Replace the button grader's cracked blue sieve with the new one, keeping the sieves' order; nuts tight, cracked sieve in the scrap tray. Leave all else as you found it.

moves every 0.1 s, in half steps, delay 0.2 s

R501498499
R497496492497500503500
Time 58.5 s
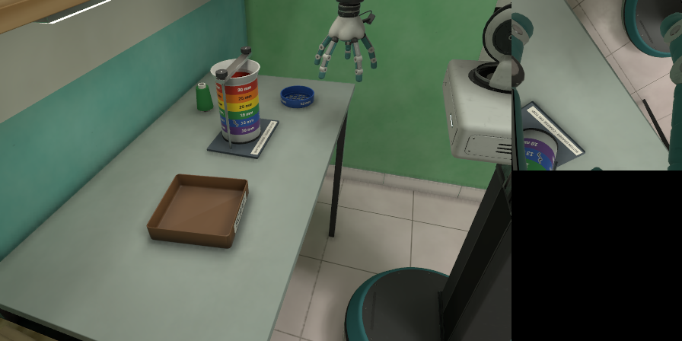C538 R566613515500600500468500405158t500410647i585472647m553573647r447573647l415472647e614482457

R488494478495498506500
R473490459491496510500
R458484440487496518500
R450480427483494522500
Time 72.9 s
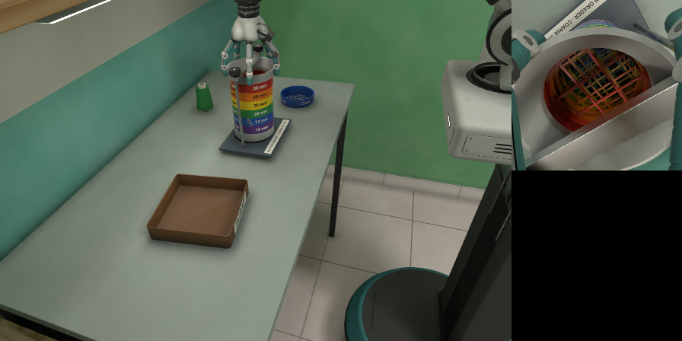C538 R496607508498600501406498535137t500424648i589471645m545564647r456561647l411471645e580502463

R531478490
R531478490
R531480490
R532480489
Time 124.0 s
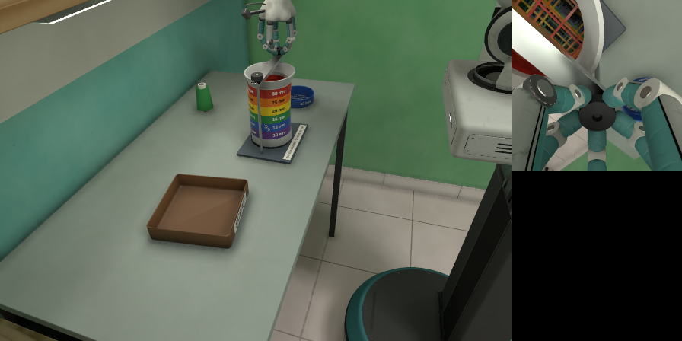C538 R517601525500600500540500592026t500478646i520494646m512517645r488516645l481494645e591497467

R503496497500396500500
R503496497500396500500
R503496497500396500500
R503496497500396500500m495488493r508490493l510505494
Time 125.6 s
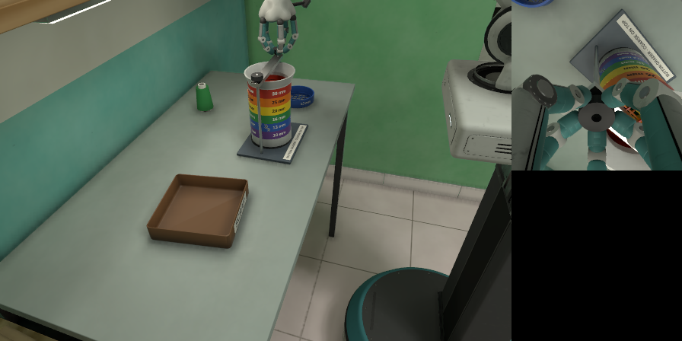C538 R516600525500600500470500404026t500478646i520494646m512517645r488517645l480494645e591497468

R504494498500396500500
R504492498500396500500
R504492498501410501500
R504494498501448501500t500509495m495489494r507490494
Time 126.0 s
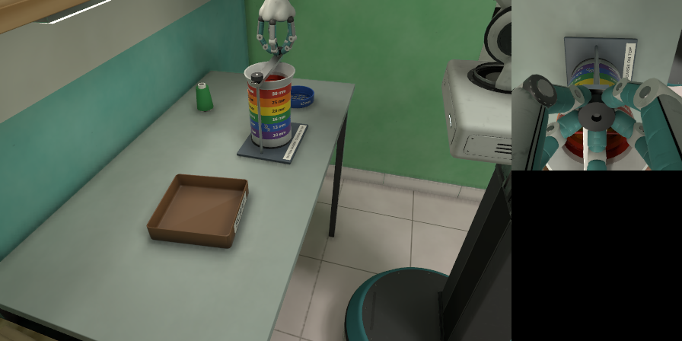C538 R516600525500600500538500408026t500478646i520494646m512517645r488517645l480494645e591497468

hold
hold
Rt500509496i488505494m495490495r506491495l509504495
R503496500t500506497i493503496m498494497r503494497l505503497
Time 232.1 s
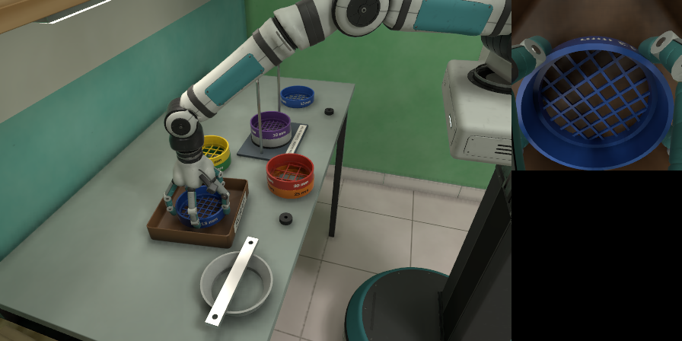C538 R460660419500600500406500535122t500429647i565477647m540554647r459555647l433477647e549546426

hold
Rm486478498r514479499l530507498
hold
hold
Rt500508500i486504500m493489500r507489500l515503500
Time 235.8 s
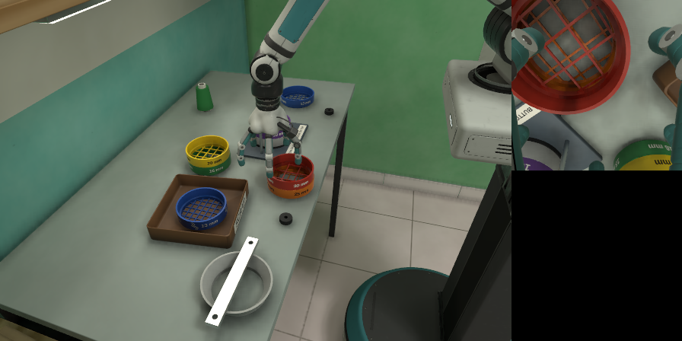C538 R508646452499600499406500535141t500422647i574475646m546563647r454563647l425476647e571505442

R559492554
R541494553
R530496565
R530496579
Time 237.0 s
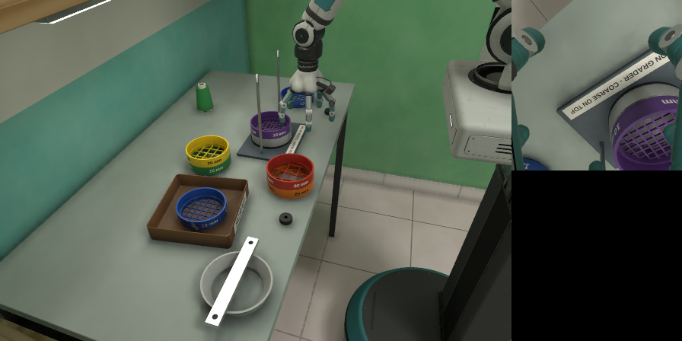C538 R537644502500600499406500534141t500422647i574475646m546563647r454563647l425476647e586499466

R537504596
R534510596
R530514595
R521516595
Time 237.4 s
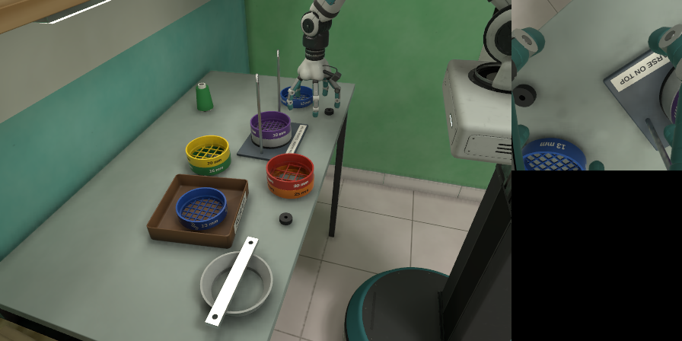C538 R545645524500600499406500534141t500422647i574475646m546563647r454563647l425476647e590503477

R501518596
R484518594
R470518592
R466518591
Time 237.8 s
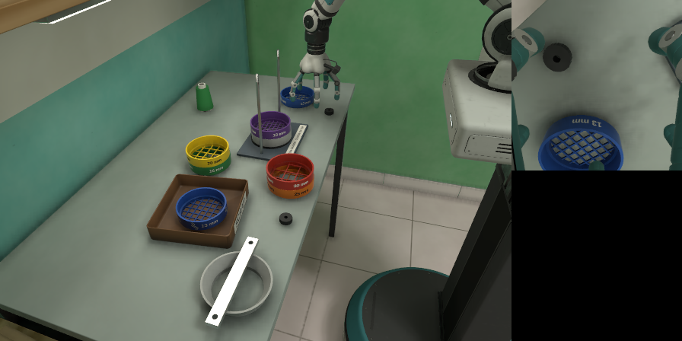C538 R548649545500600499406500534141t500422647i574475646m546563647r454563647l425476647e591511488

R465518585
R469514575
R478508556
R486504536
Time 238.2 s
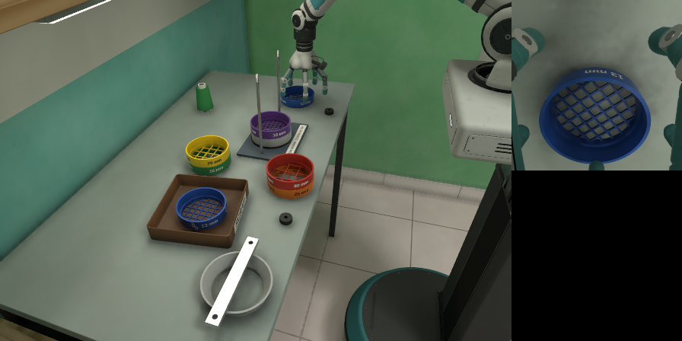C538 R540653565500600499406501534141t500422647i574475646m546563647r454563647l425476647e588527498

R492500514
R499500501
hold
hold
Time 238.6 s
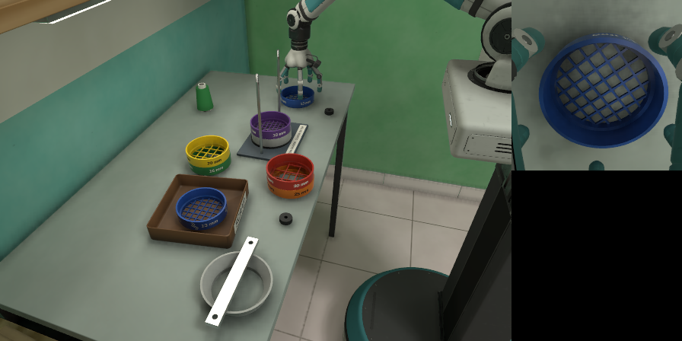C538 R537655572500600499406500535141t500422647i574475646m546563647r454563647l425476647e587537502

hold
hold
R500496494
hold
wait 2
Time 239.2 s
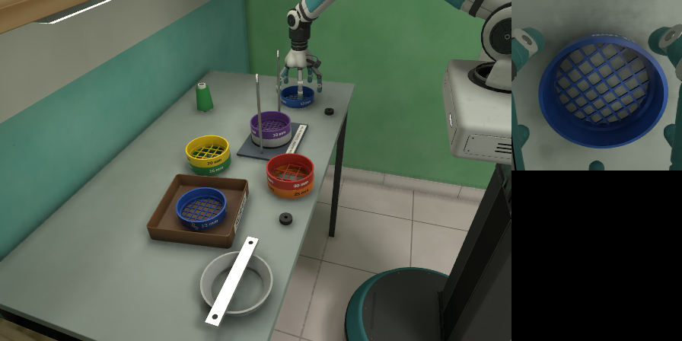C538 R537655572500600500406500534141t500422647i574475646m546563647r454563647l425476647e587536502

R494512497t500497500i503499500m502503500r498503500l497499500
R491526498
R493534496
R499530499i501500500
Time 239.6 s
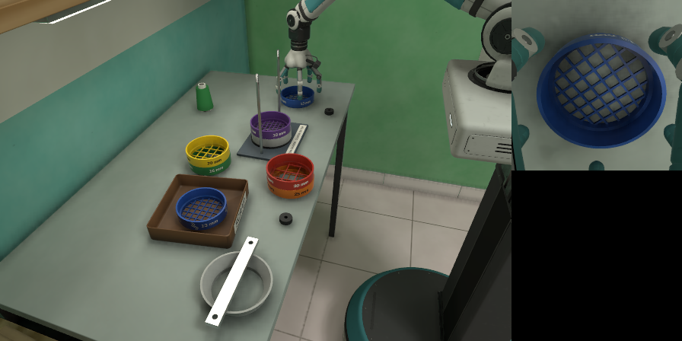C538 R537656572500600500406500535142t500421647i575475646m547564647r453564647l425476647e586537502

R501518499
hold
hold
hold
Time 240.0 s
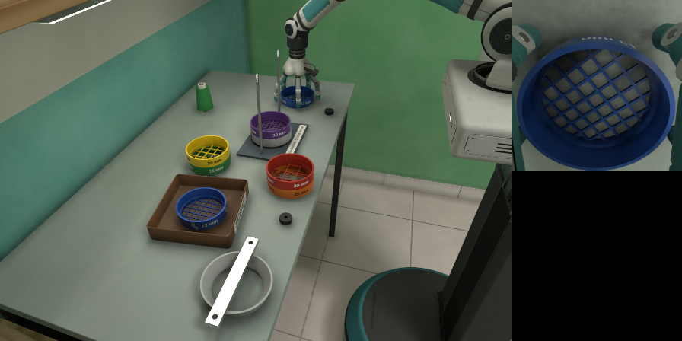C538 R536662571500600500406500535148t500419647i578475646m548566647r452566647l422475647e585543503

Rt500504500i496501500m498498500r502498500l504501500
Rt500507500i493502500m496495500r504495500l507502500
Rt500510500i490503500m495493500r505493500l509503500
Rt500509500i490504500m494492500r506492500l510503500
Rt500507500i495502500m494492500r506492500l510503500
Rt500505500i495502500m498497500r505493500l505502500
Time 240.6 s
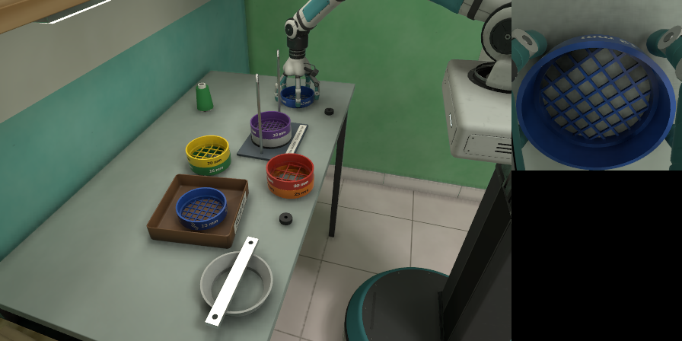C538 R536662571500600500406500535135t500425647i571477646m545561647r455562647l429477647e585543503

Rt500497501i493502501m497497501r502497501l506502501
Rt500505502i482506501m491488501r508488501l516505501
Rt500513501i473509499m484479499r515479500l526509499
Rt500515500i471510498m483477499r517477499l529510498
R503490494
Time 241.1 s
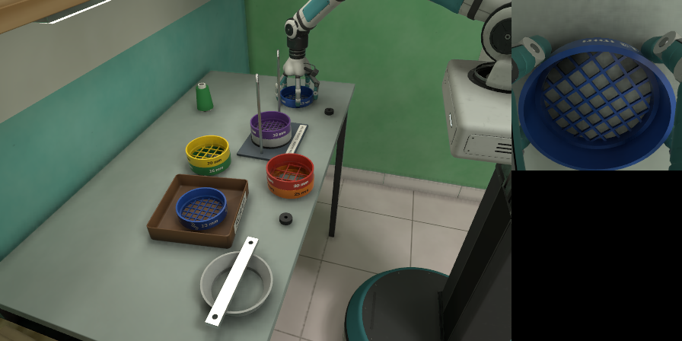C538 R536662571500600500406500535125t500429648i566478647m541557647r458557647l433478647e585543503

R502476491
R505464477
R509464454
R511466432
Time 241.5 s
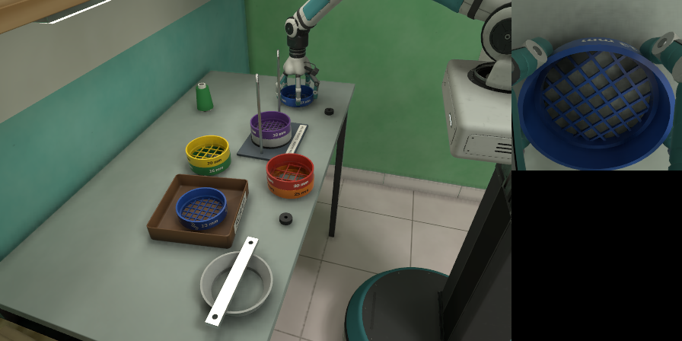C538 R536660571500600500406500535123t500430648i566478647m541556647r459556647l434478647e585540502

R515468413
R517466402
R518466400500500500500
R517468399
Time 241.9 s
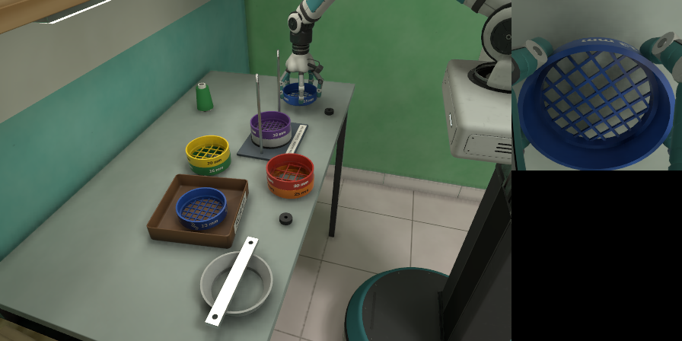C538 R538653557500600500406500535123t500430648i565478647m541556647r459556647l434478647e586525495

R518470400
R517468402
R517468402
R518472400
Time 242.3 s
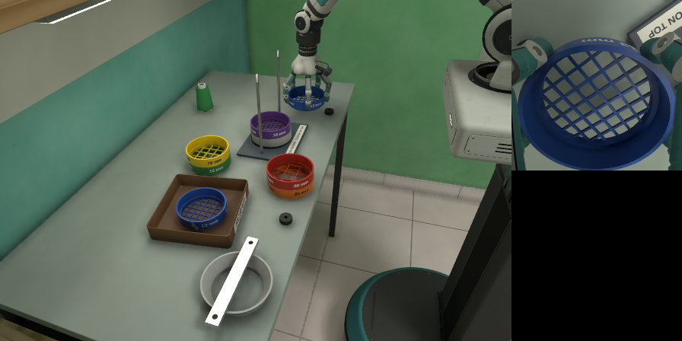C538 R541647536499600501406499535123t500430648i566478647m541556647r459556647l434478647e589509484

R520478399
R518484397
R517492399
R512496410
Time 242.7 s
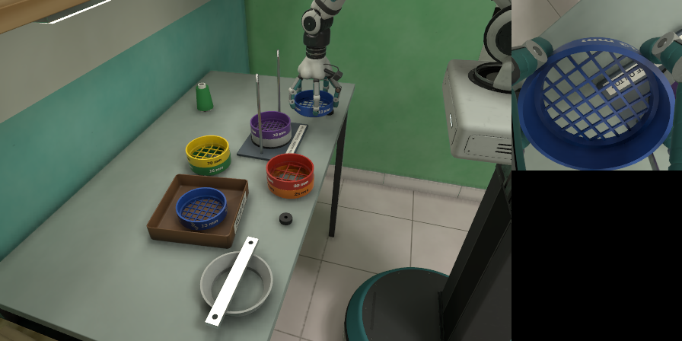C538 R544641514500600501406499535123t500430648i565478647m541556647r459556647l434478647e592498471

R505498429
R489498452
R471498476
R448498501
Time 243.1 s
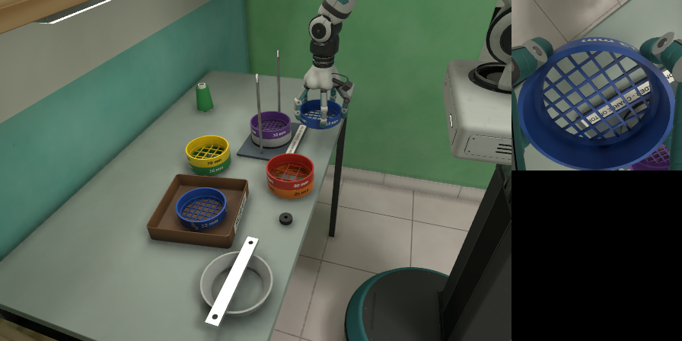C538 R546640494500600501406500535123t500430648i565478647m541556647r459556647l434478647e593493462

R427500520
R413500529
R407498534
R409500534
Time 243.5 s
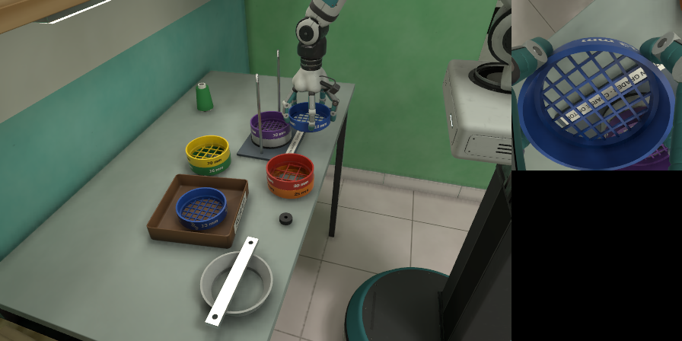C538 R535640493500600500406500535123t500430648i565478647m541556647r459556647l434478647e588496461

R415502531
R429504524
R451502518
R475500510
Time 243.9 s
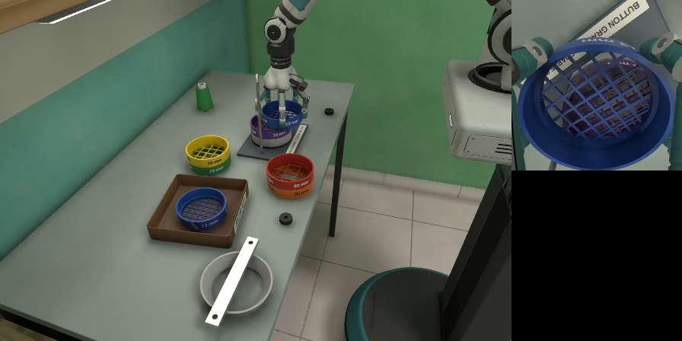C538 R513641501500600500406500535123t500430648i565478647m541556647r459556647l434478647e576508466

R493498505
hold
hold
hold
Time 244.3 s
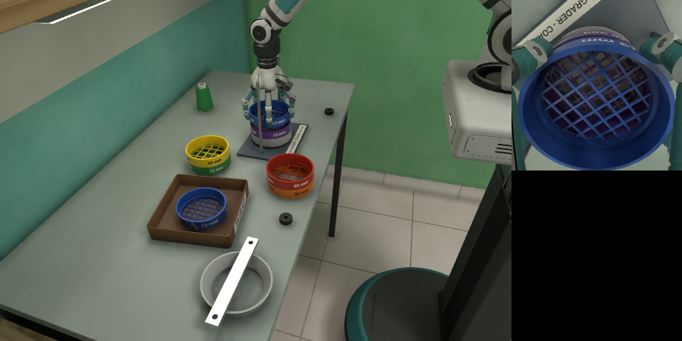C538 R508641503500600500406500535123t500430648i565478647m541556647r459556647l434478647e574510466

hold
hold
R503500503
hold
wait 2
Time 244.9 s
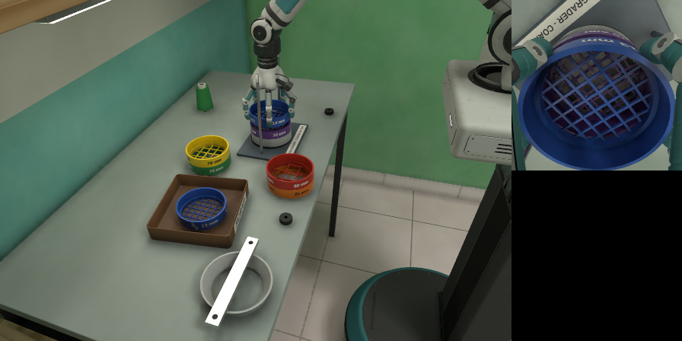C538 R508641503500600500406500535123t500430648i565478647m541556647r459556647l434478647e574510467

R504504498
R504512498
R504516498
R503516500
R504512501
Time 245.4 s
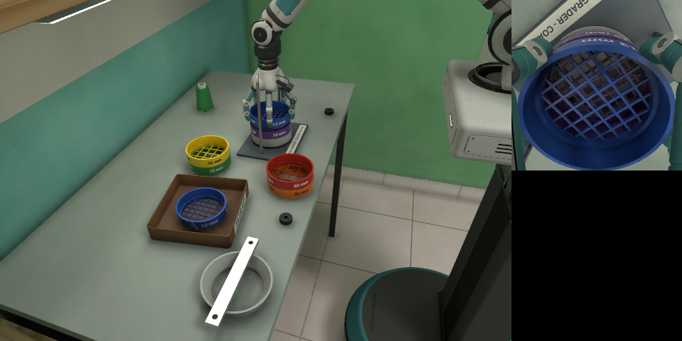C538 R508643503500600500406500535123t500430648i565478647m541556647r459556647l434478647e573511467

R504506501
hold
hold
R501498501
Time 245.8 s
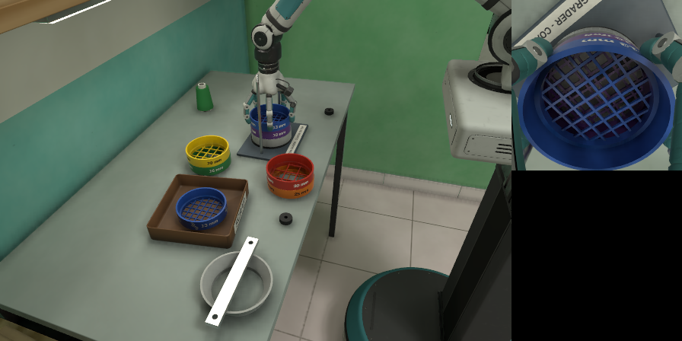C538 R508645503500600500406500535123t500430648i566478647m541556647r459556647l434478647e573512467

Ri471509498r517479498
hold
hold
Rt500512501i474509499m485481499r515481499l526509499
Rt500506501i488504501m493492501r507492501l512504501
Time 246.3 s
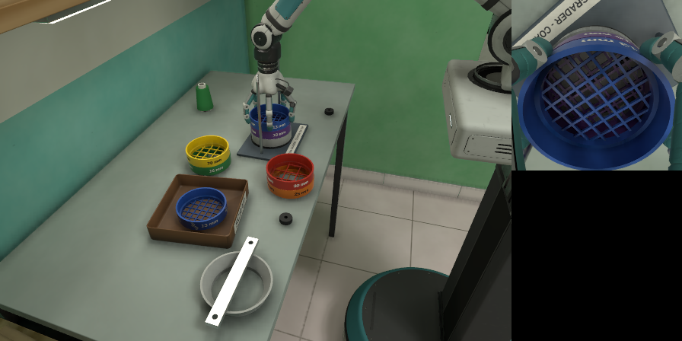C538 R508645503500600500406500535123t500430648i565478647m541555647r459556647l434478647e573512467

Rt500500499i500501500m500501500r499500500l500500501
Rt500499500i501500500r500501500l499500500
Rm501500500r500501500
Rt500499500m501500500l500500499
Rt500499500i501499500m501501500r499501500l499500500
Rt500495500i506498500m503505500r497504500l495498500
Rt500493500i509497500m505507500r495507500l492498500
Ri507498500m503506499l494498500
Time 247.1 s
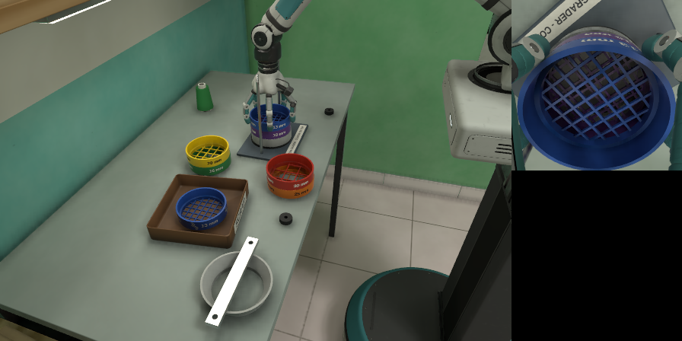C538 R508645503500600500406500535131t500426647i569477647m543559647r457559647l430477646e573512467

Ri503500500m501503499r498503499
Rt500499499l499500500
Rt500500499
hold
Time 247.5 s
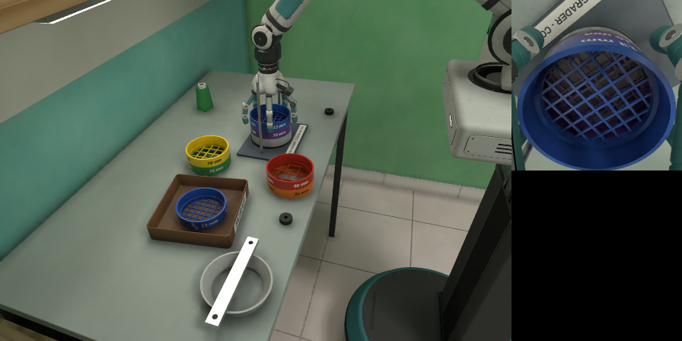C538 R508645503500600500406500535143t500420647i576475647m546564647r453564647l424475646e573512467

hold
R504484498t500498500i502499500m502502500r499502500l498500500
R507470498t500494500i505498500m504505500r497505500l495498500
R511460497t500494500i506498500m504505500r496505500l494498500
R518458495r498503500
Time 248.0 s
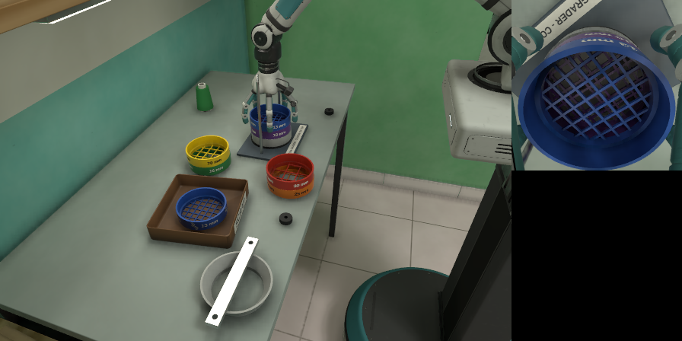C538 R508643503500600500406500535146t500419646i577475647m547565646r452565646l423475646e574510467

R533468487
R553482478
R574494467
R587500461
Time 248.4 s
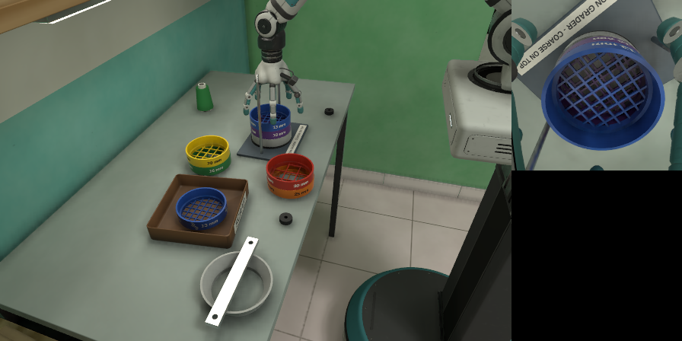C538 R512636502500600500406500535156t500414646i582473647m551570646r450570646l418473646e578505465

R580502457
R563502455
R534502445
R510500436
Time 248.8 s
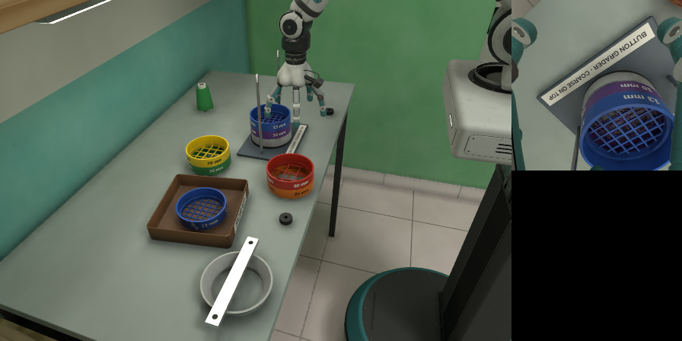C538 R529636493499600500406499535156t500414646i582473647m551570646r450570646l418473646e587496460

R488500421
R473502408
R467504402
R469506406
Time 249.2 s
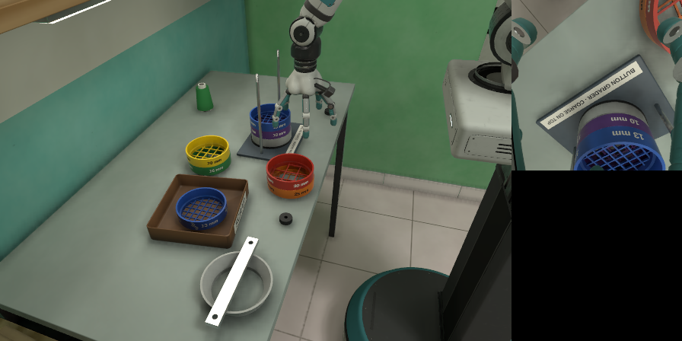C538 R531637479500600500406500535156t500414646i582473647m551570646r450570646l418473646e588493454

R468506422
R465508441
R447508460
R428510478
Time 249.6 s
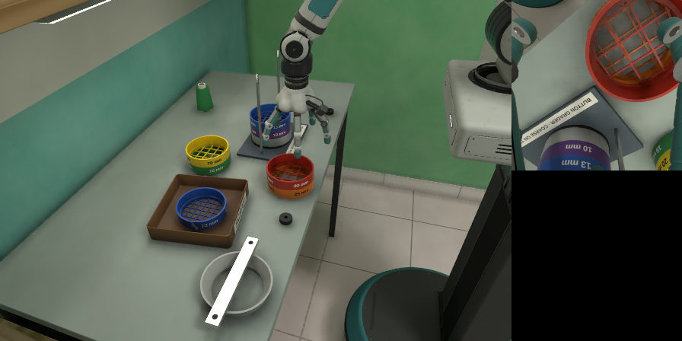C538 R523638457500600501406500535156t500414646i582473647m551570646r450570646l418473646e582495444

R412512490
R402512497
R400510506
R402510516
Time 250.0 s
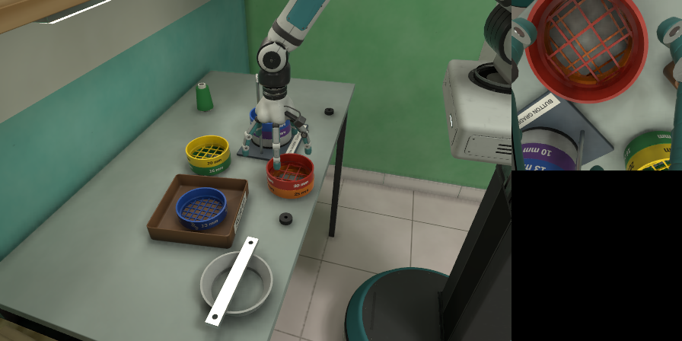C538 R508641453500600500406500535156t500414646i582473647m551570646r450570646l418473646e574501442

R408510532
R413510548
R416512559
R419512562
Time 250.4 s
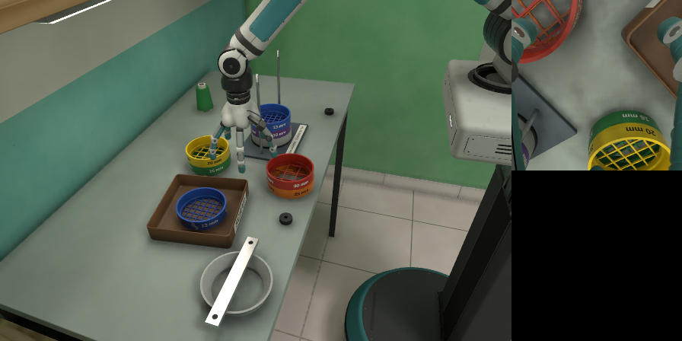C538 R486643456501600500406501535156t500414646i582473647m551570646r450570646l418473646e563515444

R423510560
R432508554
R449504540
R469502525
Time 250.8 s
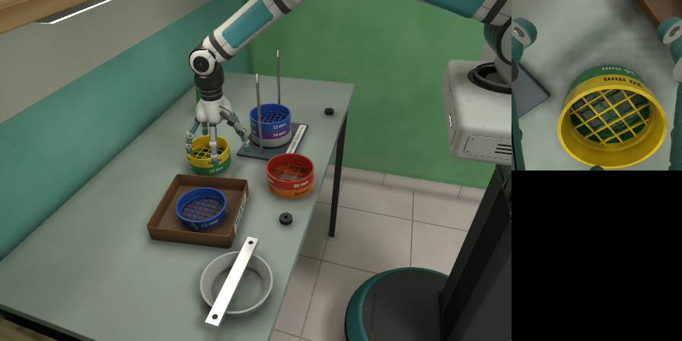C538 R466647471501600500406501535156t500414646i582473647m551570646r450570646l418473646e553538452

R486498512
R499498504501500501500
hold
hold
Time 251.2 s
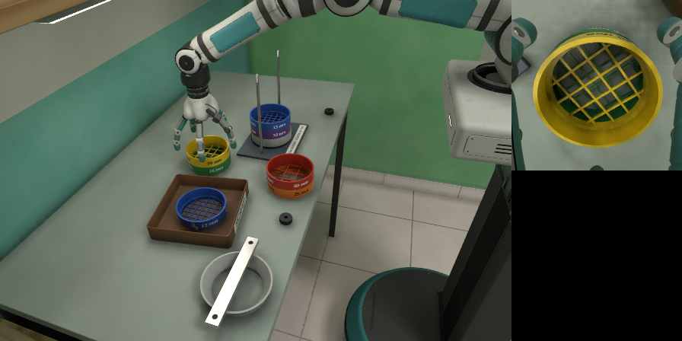C538 R460648475500600500406500535156t500414646i582473647m551570646r450570646l418473646e551544453

R501512501t500502500i498501500m499498500r501498500l502501500
R500530500t500504501i496501501m497496501r503496501l504501501
R500546500t500508502i490503503m494491503r506491503l510503503
R503550500t500500501i499500500m499499500r501499500l501500500
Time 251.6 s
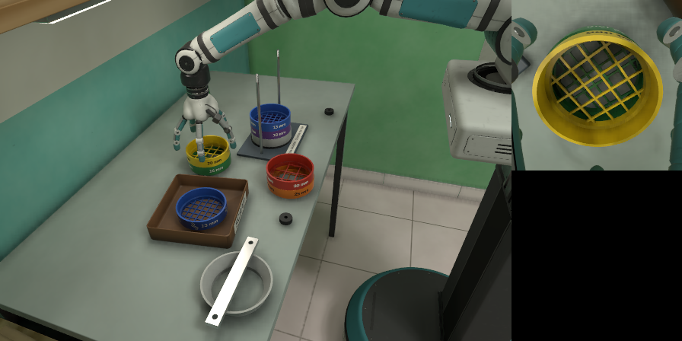C538 R460650476500600500406500535153t500415646i581474647m550569647r450568647l419474647e551547453

R504544501t500498499m502502499r498502499l498500499
R504532501i504499498
R504518501
hold
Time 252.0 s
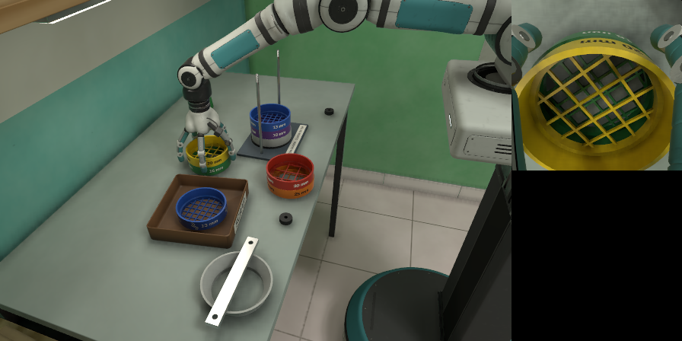C538 R459659475500600500406500535147t500417648i578475648m548565647r452565647l422475647e550553454

Rm500501500
hold
Rt500503500i498501500m499499500r501499500l502500500
Rt500507500i495502500m497495500r503496500l505501500
Rt500510500i492502500m495493500r505493500l508502500
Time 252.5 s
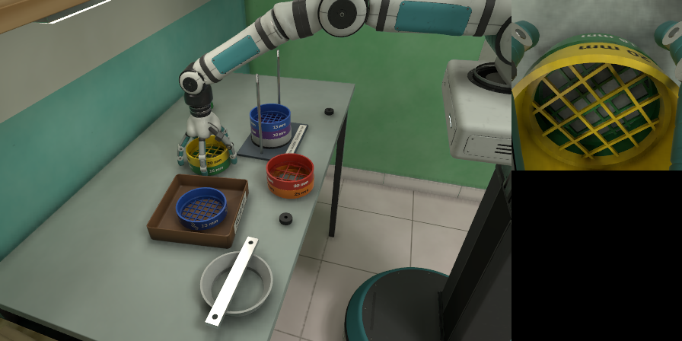C538 R459662475500600500406500535151t500417646i579474647m549568647r451567647l421474647e549555454

Rt500510500i491503500m494492500r506492500l509503500
Rt500507500i490503500m494491500r506492500l510503500
Rt500505500i489503500m493491500r507491500l510504500
Rt500505500i495502500m497496500r503496500l505502500
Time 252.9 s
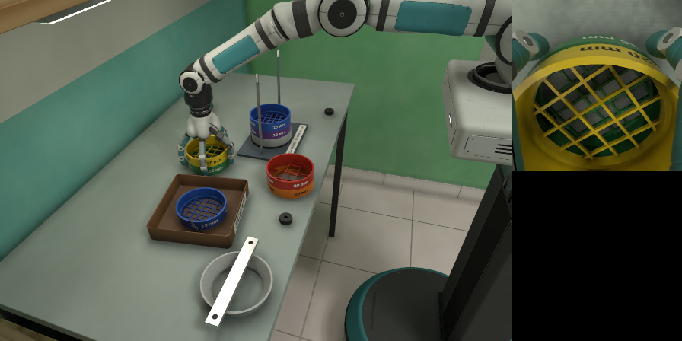C538 R459662475500600500406500535128t500428646i569478647m543558647r457558647l431477647e549555454

Rt500499501i493503501m495494501r505494501l507502501
Rt500511502i476508500m485480500r515480500l523508500
Rt500524500i461513495m476467495r524467495l538513495
Rt500528499i457515493m474465493r526465493l542515493
